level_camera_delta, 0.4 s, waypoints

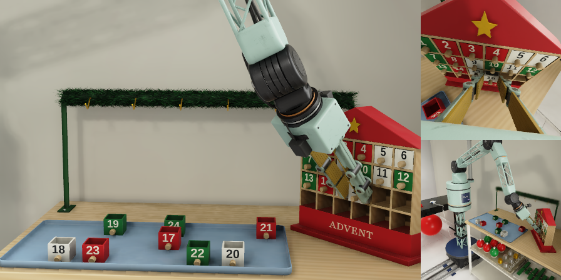R 304 310 1364, 53 74 42, 62 0 -78, 43. Base. Camera 448, 0 15 99, 100 -1 0

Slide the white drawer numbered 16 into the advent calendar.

R500500500500500500511 B500500500
